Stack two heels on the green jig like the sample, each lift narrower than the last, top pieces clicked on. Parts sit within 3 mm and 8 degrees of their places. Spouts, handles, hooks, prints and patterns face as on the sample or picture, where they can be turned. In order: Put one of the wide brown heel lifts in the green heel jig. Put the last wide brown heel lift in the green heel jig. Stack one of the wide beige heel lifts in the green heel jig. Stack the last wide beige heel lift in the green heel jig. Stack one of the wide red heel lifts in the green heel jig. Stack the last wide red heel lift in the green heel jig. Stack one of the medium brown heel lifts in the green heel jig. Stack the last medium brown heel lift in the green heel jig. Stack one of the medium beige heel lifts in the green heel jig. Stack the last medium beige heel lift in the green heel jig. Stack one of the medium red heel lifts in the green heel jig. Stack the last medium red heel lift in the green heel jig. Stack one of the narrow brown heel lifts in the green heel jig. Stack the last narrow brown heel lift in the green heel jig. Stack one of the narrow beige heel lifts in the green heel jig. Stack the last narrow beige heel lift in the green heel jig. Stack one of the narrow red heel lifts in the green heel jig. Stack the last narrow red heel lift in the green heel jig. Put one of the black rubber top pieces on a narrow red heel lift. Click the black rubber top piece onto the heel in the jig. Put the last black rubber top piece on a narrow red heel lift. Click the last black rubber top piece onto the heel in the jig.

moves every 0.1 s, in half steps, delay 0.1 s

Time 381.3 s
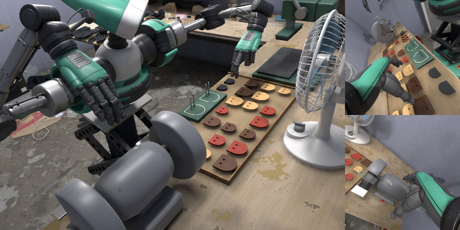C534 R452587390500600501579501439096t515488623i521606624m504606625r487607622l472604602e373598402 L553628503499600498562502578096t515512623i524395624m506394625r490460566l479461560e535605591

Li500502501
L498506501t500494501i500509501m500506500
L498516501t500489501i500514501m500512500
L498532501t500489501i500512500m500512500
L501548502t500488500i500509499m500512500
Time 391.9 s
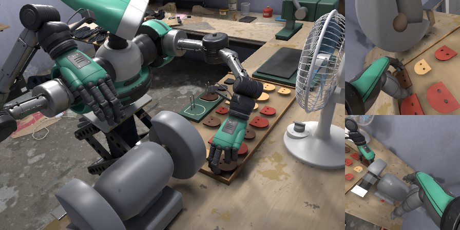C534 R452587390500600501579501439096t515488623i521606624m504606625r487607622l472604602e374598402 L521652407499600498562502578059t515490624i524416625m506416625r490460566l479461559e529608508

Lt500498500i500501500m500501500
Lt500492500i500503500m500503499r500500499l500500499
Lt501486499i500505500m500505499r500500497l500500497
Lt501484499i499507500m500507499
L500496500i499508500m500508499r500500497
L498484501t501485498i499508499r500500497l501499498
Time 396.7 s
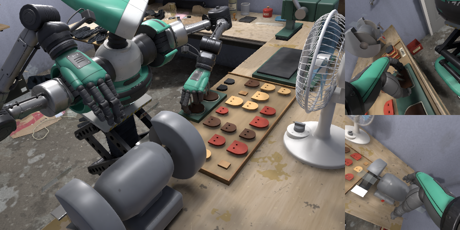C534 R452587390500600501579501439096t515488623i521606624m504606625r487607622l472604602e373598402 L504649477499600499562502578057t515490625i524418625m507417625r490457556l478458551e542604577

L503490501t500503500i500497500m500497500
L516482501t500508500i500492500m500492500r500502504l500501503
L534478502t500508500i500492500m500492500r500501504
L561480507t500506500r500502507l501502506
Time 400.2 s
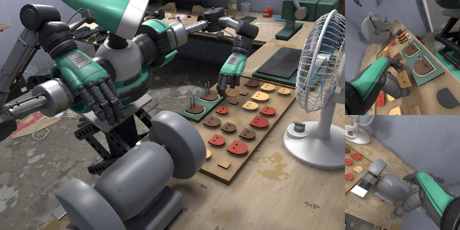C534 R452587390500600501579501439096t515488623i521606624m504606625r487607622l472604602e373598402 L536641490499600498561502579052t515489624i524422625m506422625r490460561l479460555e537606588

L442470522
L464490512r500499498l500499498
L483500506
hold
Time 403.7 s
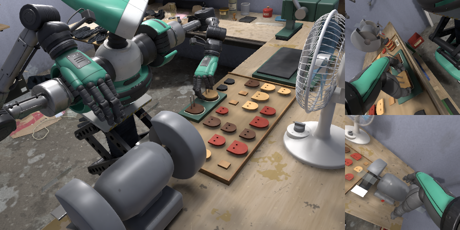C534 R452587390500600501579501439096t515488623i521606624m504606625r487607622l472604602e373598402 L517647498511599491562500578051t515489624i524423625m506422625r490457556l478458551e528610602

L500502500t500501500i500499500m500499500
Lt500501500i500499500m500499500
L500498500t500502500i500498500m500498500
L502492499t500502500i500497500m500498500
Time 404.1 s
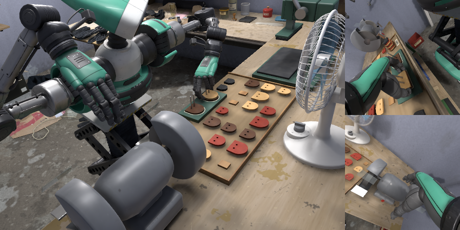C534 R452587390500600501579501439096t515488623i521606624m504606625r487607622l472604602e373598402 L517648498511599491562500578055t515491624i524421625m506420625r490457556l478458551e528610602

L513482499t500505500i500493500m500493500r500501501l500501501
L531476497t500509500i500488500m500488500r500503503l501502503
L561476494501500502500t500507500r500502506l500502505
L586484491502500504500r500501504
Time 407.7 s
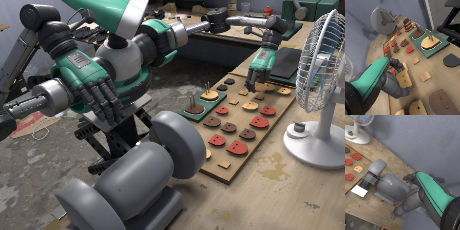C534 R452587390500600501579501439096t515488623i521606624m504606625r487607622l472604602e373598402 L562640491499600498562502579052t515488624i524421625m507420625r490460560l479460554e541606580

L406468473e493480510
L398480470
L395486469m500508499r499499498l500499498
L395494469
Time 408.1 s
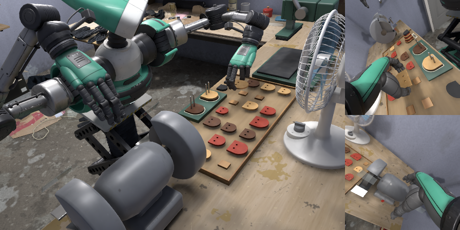C534 R452587390500600501579501439096t515488623i521606624m504606625r487607622l472604602e373598403 L539633484499600499562502579052t515488624i524421625m507420625r490459557l478459552e540603581

L395496469
L395498469r500498499
L402500472500498500500e505480478
L411500475
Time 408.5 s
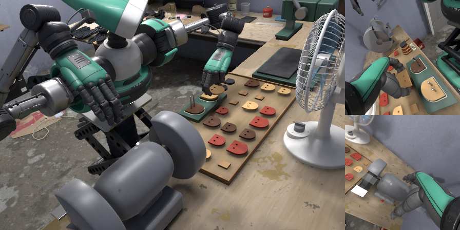C534 R452587390500600501579501439096t515488623i521606624m504606625r487607622l472604602e373598402 L520633478499600499562502579052t515488624i524421625m507421625r490458556l478458551e541601579

L434500480
L457500487
L478502495
hold
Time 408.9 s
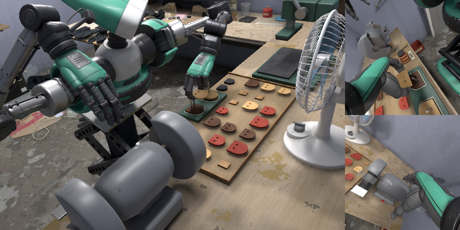C534 R452587390500600501579501439096t515488623i521606624m504606625r487607622l472604602e373598402 L507633474499600499561501579052t515488624i524421625m507421625r490457556l478458551e542598574

hold
hold
L487500510
L473502519
L479502516
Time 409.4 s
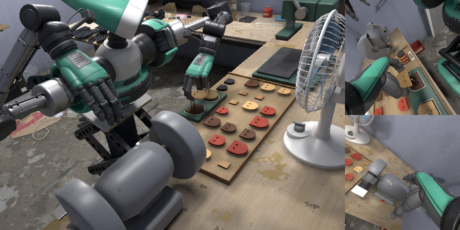C534 R452587390500600501579501439096t515488623i521606624m504606625r487607622l472604602e373598402 L505633476499600499561502579052t515488624i524421625m507421625r490457556l478458551e541598575

L490504507
L498508501
L500514500
L502530499
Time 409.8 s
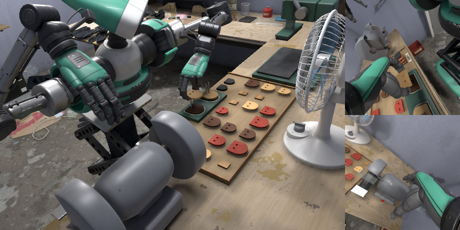C534 R452587390500600501579501439096t515488623i521606624m504606625r487607622l472604602e373598402 L503635477499600499561502579052t515488624i524421625m507421625r490457556l478458551e541599576

L500548500e501510502
L500556500e502512508
L500552500
L500534500
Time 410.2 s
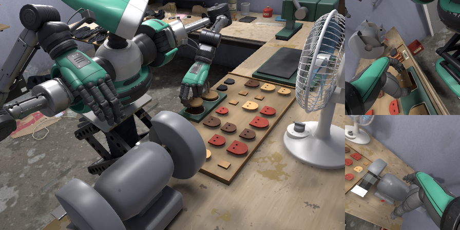C534 R452587390500600501579501439096t515488623i521606624m504606625r487607622l472604602e373598402 L503643477499600499561502579052t515488624i524422625m507421625r490457556l478458551e541601576

hold
hold
hold
hold
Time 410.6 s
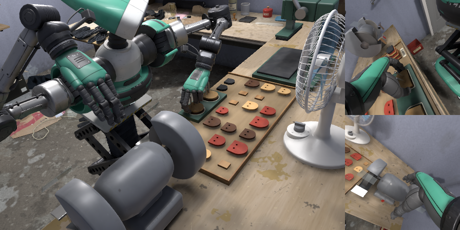C534 R452587390500600501579501439096t515488623i521606624m504606625r487607622l472604602e373598402 L503648477499600499561502579052t515488624i524422625m507421625r490457556l478458551e542602576

hold
L500500500t501492500i500504500m500504500
L500502500t499500500i500501500m500501500
L500504500t500501500i500499500m500499500
Lt500501500i500498500m500498500
L500498500t500501500i500497500m500497500
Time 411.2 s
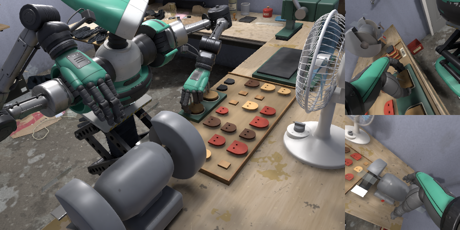C534 R452587390500600501579501439096t515488623i521606624m504606625r487607622l472604602e373598402 L503648477499600499561502579054t515490624i524421625m507420626r490457556l478458551e542603576

L502492499t500502500i500497500m500497500
L505482491t500508500i500491500m500492500r500502504l500501503
L512474479i500491500m500491500
L528478454r500502507l501502506
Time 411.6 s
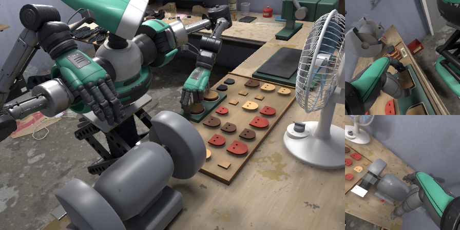C534 R452587390500600501579501439096t515488623i521606624m504606625r487607622l472604602e373598402 L504647476499600498561502579061t515492624i524416625m507416626r490457556l478459551e542602576

L543486430t500502500i500497500r500500504e513488437
L552496412r500500503l500500503e512488420
L553500405r500500502l500500502e509496414
L553502403r500500502l500500502e505504410
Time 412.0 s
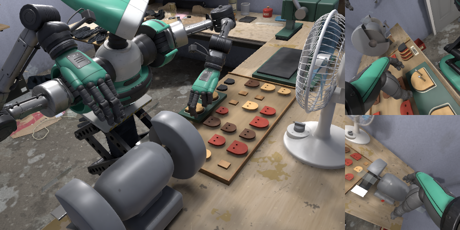C534 R452587390500600501579501439096t515488623i521606624m504606625r487607622l472604602e373598402 L512643463498600499561502579074t515498624i524409625m507409626r490459562l479460557e544600563

L553504403r500500502e500508408
L554506401r500500502e492506407
L552508402l501500501e486510403
L547508406r500501501e480512408
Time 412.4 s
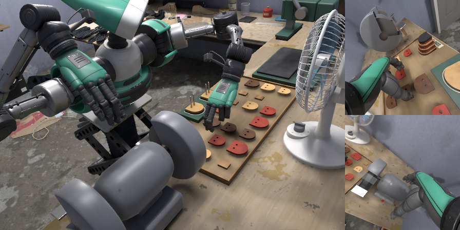C534 R452587390500600501579501439096t515488623i521606624m504606625r487607622l472604602e373598402 L523644442498600499561502579074t515498624i524409625m507409626r490459565l478461559e544601544

L541508415e475512412
L530506436497500499500e476510429
L518504457e481506454
L508500479
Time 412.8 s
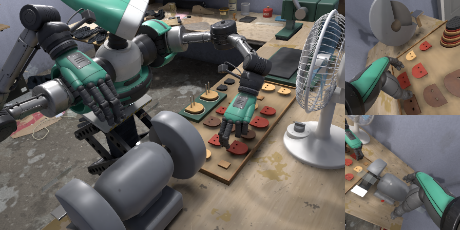C534 R452587390500600501579501439096t515488623i521606624m504606625r487607622l472604602e374598402 L532646425498600499561502579074t515498624i524409625m507409626r490460566l479461560e539603525

hold
hold
hold
L501516502t500495500i500505500m499505500
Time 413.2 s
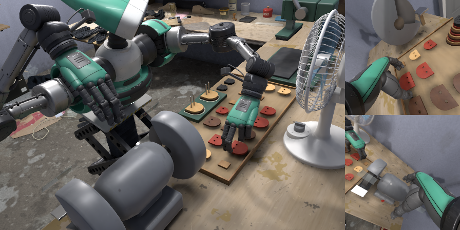C534 R452587390500600501579501439096t515488623i521606624m504606625r487607622l472604602e373598402 L533646422499600498561502579074t515498624i524409625m507409626r490460566l479461560e538604522

L501530502500502500500
L501530502
L500518500t500496500i500505500m500505500
L500510500t500496500i500505500m500505500
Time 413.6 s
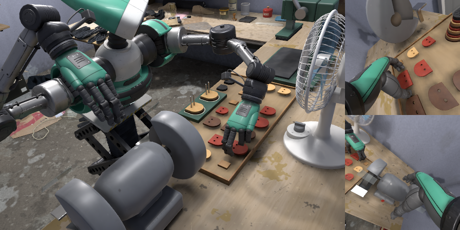C534 R452587390500600501579501439096t515488623i521606624m504606625r487607622l472604602e373598402 L533651422499600498562502578065t515494624i524414625m506413626r490460566l479461560e538606522

Lt500496500i500505500m500505500
Lt500496500i500505500m500505500
Lt500496500i500505500m500505500
Lt500496500i500505500m500505500
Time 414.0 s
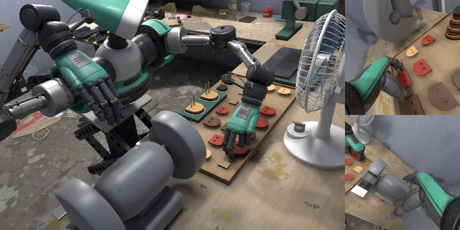C534 R452587390500600501579501439096t515488623i521606624m504606625r487607622l472604602e373598402 L533652422499600498562502578056t515490624i524419626m506419626r490460566l479461560e538607522

Lt500501500i500505500m500506500
Lt500497500i500501500m500502499
L498500501t500490499i499503499m500503498r500500498l500500498
Lt501483498i499504499m500504498r500500497
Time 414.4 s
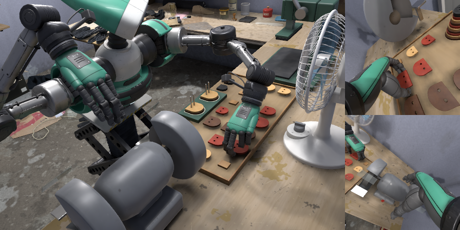C534 R452587390500600501579501439096t515488623i521606624m504606625r487607622l472604602e373598402 L533652422499600498562502578052t515490625i524423626m506423626r490460566l479461560e538607522

L500498500t501484498i499506499m500505499l501500497
L500484500t501484498i500508499m500508499r500500497
L499466503r500500497l501500498
L496450515l500500498
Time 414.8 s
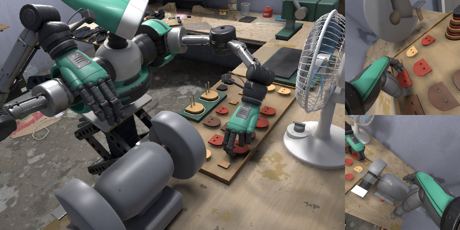C534 R452587390500600501579501439096t515488623i521606624m504606625r487607622l472604602e373598402 L533651422499600498562502578050t516487624i524423625m506422625r490460563l479461557e538606522

L493444532i499508499r500500497l500500498e510470531
L486446555e518468558
L476458577r500499497l500499498e522472578
L466470590
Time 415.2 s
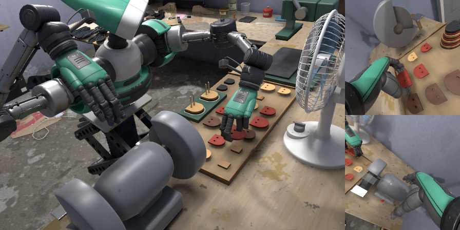C534 R452587390500600501579501439096t515488623i521606624m504606625r487607622l472604602e373598402 L531640430499600498562502578049t516487624i524423625m506422625r490460559l479460554e542599534

L460478595
L456484595r499499498l500499498
L452488592e504490591
L449490591
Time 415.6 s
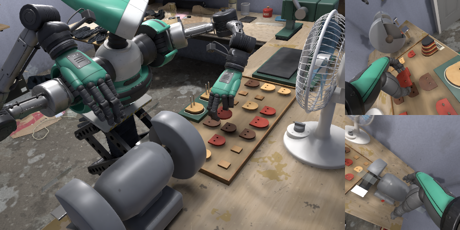C534 R452587390500600501579501439096t515488623i521606624m504606625r487607622l472604602e373598402 L522635450499600498562502579049t516487624i524423625m506422625r490459557l478459552e544598554

L449492590503500501500t500485498r500498499
L450494582
L454494574
L463496554
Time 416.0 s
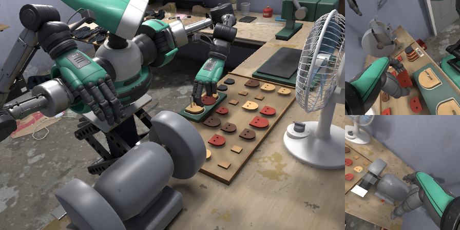C534 R452587390500600501579501439096t515488623i521606624m504606625r487607622l472604602e373598402 L513634466499600498562502579049t515487624i524423625m506422625r490457556l478459551e543598566

L476498535e493496534
L488498517
hold
hold
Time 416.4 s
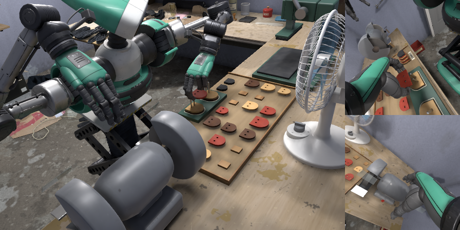C534 R452587390500600501579501439096t515488623i521606624m504606625r487607622l472604602e373598402 L507633474499600498562502579049t515487624i524423625m506422625r490457556l478459551e541598574

hold
L486502508500498500500
L473504519
L479504516
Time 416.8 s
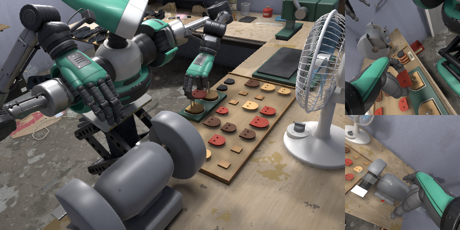C534 R452587390500600501579501439096t515488623i521606624m504606625r487607622l472604602e373598402 L506633475498600499561502579049t515487624i524423625m506422625r490457556l478459551e541598574

L492504506
L498508501
L500514500
L500528500
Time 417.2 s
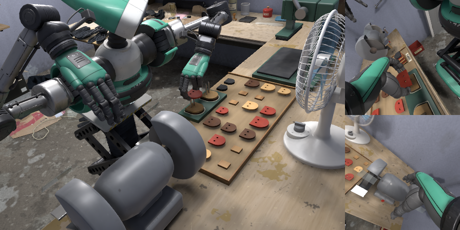C534 R452587390500600501579501439096t515488623i521606624m504606625r487607622l472604602e373598402 L504635477499600499561502579049t515487624i524423625m506422625r490457556l478459551e541598576

L500542500
L500550500
L500546500
L500528500
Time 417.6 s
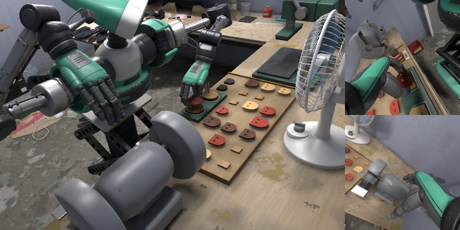C534 R452587390500600501579501439096t515488623i521606624m504606625r487607622l472604602e373598402 L504643477498600499561502579049t515487624i524423625m506422625r490457556l478459551e542601576

L500510500
hold
hold
L500500500t501489499i500506499m500506498
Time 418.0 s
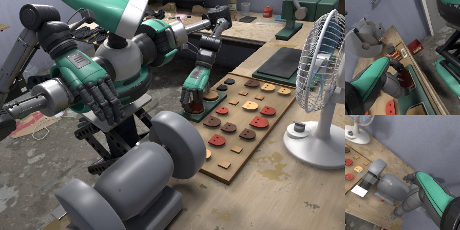C534 R452587390500600501579501439096t515488623i521606624m504606625r487607622l472604602e373598402 L504646477498600499561502579049t515487624i524423625m506422625r490457556l478459551e542603576

L500502500t500496500i500502500m500502500
Lt500501500i500499500m500499500
Lt500501500i500498500m500498500
L500498500t500501500i500498500m500498500
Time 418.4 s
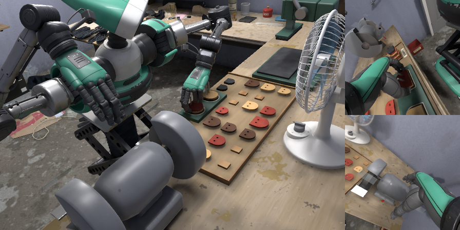C534 R452587390500600501579501439096t515488623i521606624m504606625r487607622l472604602e373598402 L504647477498600498561502579052t515489624i524422625m506421626r490457556l478459551e542603576

L502494499t500502500i500497500m500498500
L513484494t500505500i500494500m500494500r500501501l500501501
L528480485t500510500i500489500m500489500r500501502l500501504e501488488
L551482472t500507500r500502506l500501503e504490480
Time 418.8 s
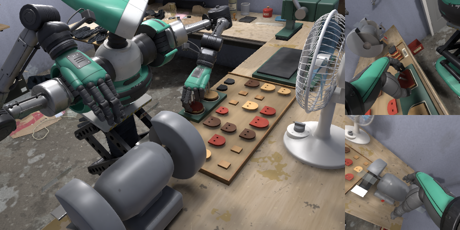C534 R452587390500600501579501439096t515488623i521606624m504606625r487607622l472604602e373598402 L506644475499600499561502579064t515494624i524415625m506415626r490458557l478459552e542602575

L571488463r500501504l501501506e508500474
L584496457r500503504e509502463
L590500457r500502503l501501504e510504458
L592502456r500501503l500500502e509504456
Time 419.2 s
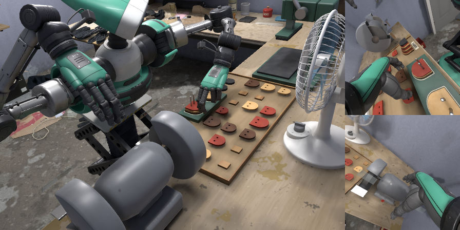C534 R452587390500600501579501439096t515488623i521606624m504606625r487607622l472604602e373598402 L523643467498600499561502579073t515498624i524410625m506409625r490461562l479461558e544602568

L592504456r500500502e508506455
L592508456r500500502l500500501e507508448
L591510458r500499502e505508445
L585510461e503506444
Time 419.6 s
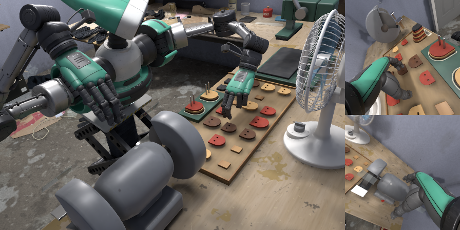C534 R452587390500600501579501439096t515488623i521606624m504606625r487607622l472604602e373598402 L540644459498600499561502579073t515498624i524410625m506409625r490461565l478461559e545603560

L577508467e500506447
L557506476e499506459
L537504485e498504472
L517502494e499504489
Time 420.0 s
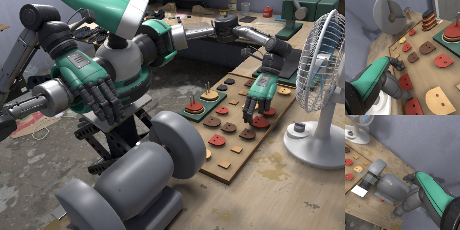C534 R452587390500600501579501439096t515488623i521606624m504606625r487607622l472604602e373598402 L556646452498600499561502579073t515498624i524410625m506409625r490460566l478461560e545605548

L506500499e500500496
Le500498500
hold
hold
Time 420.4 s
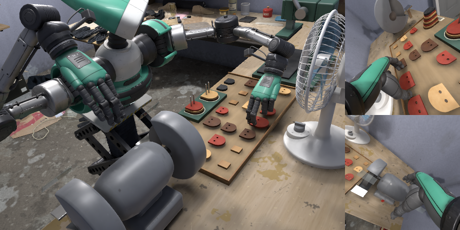C534 R452587390500600501579501439096t515488623i521606624m504606625r487607622l472604602e373598402 L557646452499600499561502579073t515498624i524410625m506409625r490460566l478461560e545605547

L500514500500502500500t500497500i500503500m500503500
L500528500t500494500i500505500m500505500
L498530501i500505500
L498518501t500495500i500505500m500505500
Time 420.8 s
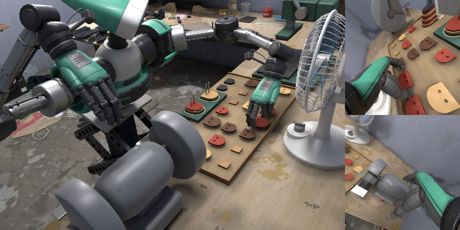C534 R452587390500600501579501439096t515488623i521606624m504606625r487607622l472604602e373598402 L556650452499600499562502579067t515494624i524413625m506412625r490460566l478461560e545606547

L500510500t500495500i500505500m500505500
Lt500495500i500505500m500505500
Lt500495500i500505500m500505500
Lt500496500i500505500m500505500
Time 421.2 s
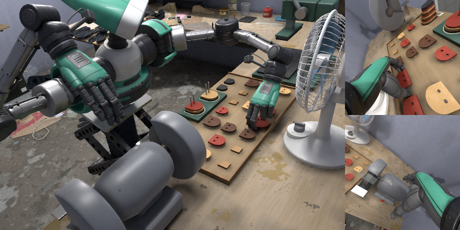C534 R452587390500600501579501439096t515488623i521606624m504606625r487607622l472604602e373598402 L556652452499600499562502579055t515489624i524419625m506418626r490460566l478461560e545608547

Lt500496500i500505500m500505500
Lt499500500i499500500m500501500
Lt500494500i499502500m500502499r500500499l500500499
Lt501488499i499504500m500504499r500500497l501500497
Lt501484498i500506499m500506498
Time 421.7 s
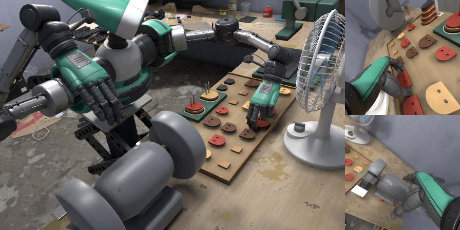C534 R452587390500600501579501439096t515488623i521606624m504606625r487607622l472604602e373598402 L556652452499600499562502579052t515488624i523421625m506421626r490460566l478461560e545608547

L500496500i500507499m500507498r500500497
L498482501t501485498i500509499m500509498r500500497l501500497
L497462503
L490440511r500500497e497470512
